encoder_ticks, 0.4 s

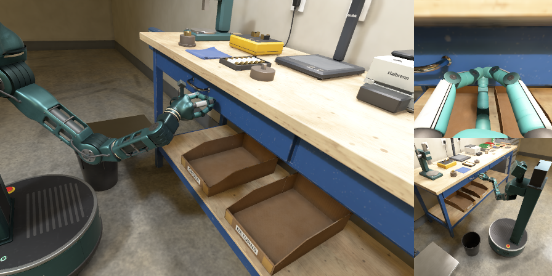R joints 43 45 77 105 -70 48, 681 -281 782, 100 0 8, 4 -86 -50, 0, tips 0 -6 152, 5 3 152, -5 3 152. Torso joints 199. Camera 194 -991 1138, 48 71 -51, 85 -52 9
2532,2563,2924,3240,1254,2599,0,0,-6,152,5,3,152,-5,3,152,199

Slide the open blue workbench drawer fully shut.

2616,2462,3133,3250,1218,2728,136,0,-77,155,67,39,155,-68,39,155,198
